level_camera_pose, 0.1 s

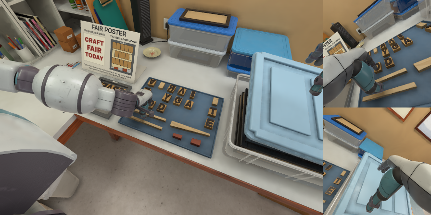R 420 265 320, 0 100 0, 50 0 87, 119, tips 21 -14 152, 30 130 154, 6 130 155. L -75 611 450, 3 99 10, -26 10 -96, 37, tips 22 -19 153, 22 -97 154, 9 -55 93. Camera 1464, 0 80 60, 100 0 0
R605566330500600500550500587119t500500500i500500500m500500500 L481653362503599510474510404037t500500500i500500500m500500500

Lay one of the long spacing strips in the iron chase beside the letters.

L482654363503600510474510404031t500495500i500505500
